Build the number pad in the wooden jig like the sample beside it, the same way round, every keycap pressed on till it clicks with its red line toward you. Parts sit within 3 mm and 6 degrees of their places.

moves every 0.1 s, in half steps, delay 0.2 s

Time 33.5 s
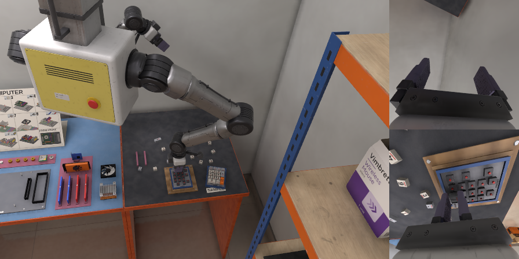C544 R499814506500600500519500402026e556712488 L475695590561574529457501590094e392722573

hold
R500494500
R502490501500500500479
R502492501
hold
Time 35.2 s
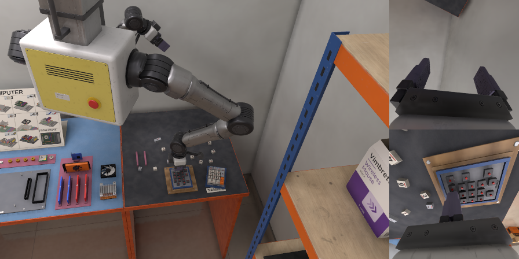C544 R500814506499600500519500402000e556712488 L475695590561574529457501590094e392722572

R488476517501504498500
R478482535500508500500
R460500554500512500500
R453512564500514500500
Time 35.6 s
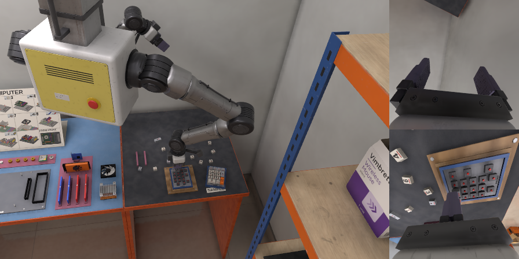C544 R498811508500600500517500401000e557711488 L475695590561574529457501590094e392722573

R459520560500512500500
R470522545500508500500
R480518527500506500500
R489512513
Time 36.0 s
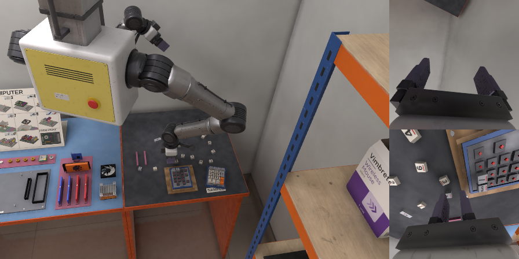C544 R490814520500600500509500400025e551717495 L475695590561574529457501590094e392722573

R496506505
hold
R500502500
hold
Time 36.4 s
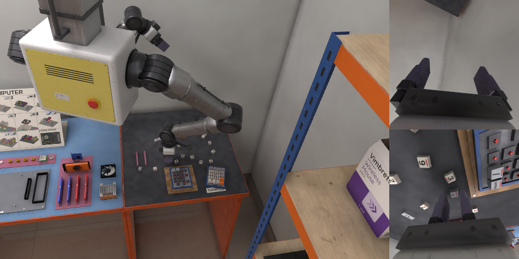C544 R488816523500600500507500400025e548721498 L475695590561574529457501590094e392722573

R500502500
R500514500
R500526500
R501522498
R500512500
